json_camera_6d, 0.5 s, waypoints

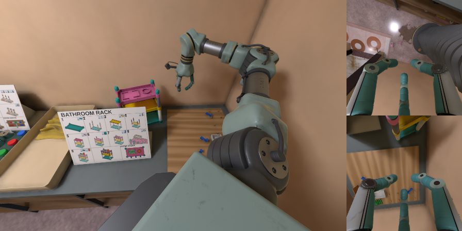R 49 -163 701, -10 65 75, 55 -60 59, 36, tips 0 -26 147, 23 13 147, -23 13 147. L -421 325 121, 0 70 72, 65 -54 53, 34, tips 0 25 146, 21 -12 147, -21 -13 147. Base. Head -49 46. Camera 675, 0 -70 -72
{"right": {"position": [0.049, -0.163, 0.701], "rotation": [-0.830, -0.469, 0.301, 0.549, -0.596, 0.586], "gripper": 0.036, "thumb": [0.000, -0.026, 0.147], "index": [0.023, 0.013, 0.147], "middle": [-0.023, 0.013, 0.147]}, "left": {"position": [-0.421, 0.325, 0.121], "rotation": [-0.760, -0.465, 0.454, 0.650, -0.545, 0.530], "gripper": 0.034, "thumb": [0.000, 0.025, 0.146], "index": [0.021, -0.012, 0.147], "middle": [-0.021, -0.013, 0.147]}, "base": [0.000, 0.000, 0.000], "head": [-0.862, 0.797]}

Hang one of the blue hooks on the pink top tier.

{"right": {"position": [0.239, -0.118, 0.782], "rotation": [-0.550, -0.600, 0.581, 0.832, -0.335, 0.441], "gripper": 0.036, "thumb": [0.000, -0.027, 0.147], "index": [0.023, 0.013, 0.147], "middle": [-0.023, 0.013, 0.147]}, "left": {"position": [-0.420, 0.325, 0.121], "rotation": [-0.760, -0.466, 0.453, 0.650, -0.544, 0.530], "gripper": 0.034, "thumb": [0.000, 0.025, 0.147], "index": [0.022, -0.012, 0.147], "middle": [-0.022, -0.012, 0.147]}, "base": [0.000, 0.000, 0.000], "head": [-0.861, 0.797]}
